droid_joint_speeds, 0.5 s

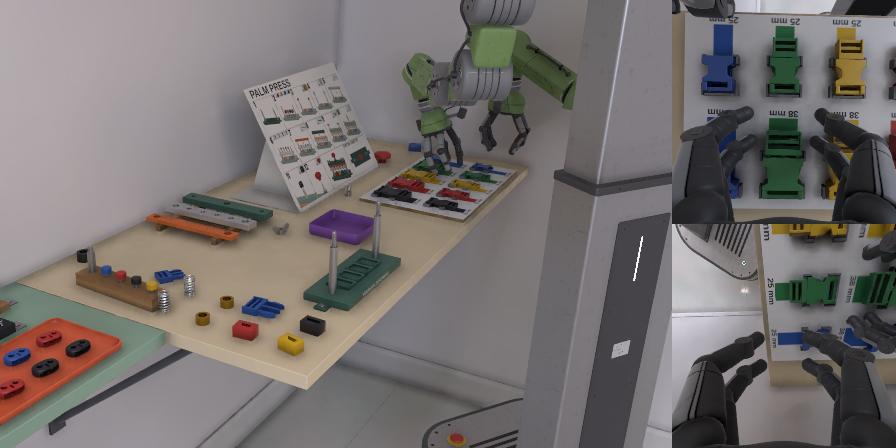R joints -10 -35 76 69 51 -139 28, 425 -152 90, 3 -4 -100, 83 56 0, 42, tips 18 -29 147, 18 29 147, -18 29 146, -18 -29 146. L joints -20 18 42 31 65 -130 13, 493 -31 32, -31 -21 -93, -56 83 0, 67, tips 18 42 147, 18 -42 147, -18 -40 146, -18 40 146. Torso joints 726. Base. Camera -1137 1196 657, 81 -45 -37, -47 -88 4

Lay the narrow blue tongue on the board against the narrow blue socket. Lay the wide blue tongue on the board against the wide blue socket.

[0.00, 0.00, 0.00, 0.00, 0.00, 0.00, 0.00, 0.67, 0.000, 0.000, 0.000, 0.000, 0.000, 0.000, 0.000, 0.000, 0.000, 0.000, 0.000, 0.000, -0.01, -0.12, 0.21, 0.02, 0.07, -0.15, 0.08, 0.51, -0.001, -0.009, 0.000, 0.000, 0.009, 0.000, 0.000, 0.010, 0.000, 0.000, -0.009, 0.000, 0.000, 0.000, 0.000, 0.000]
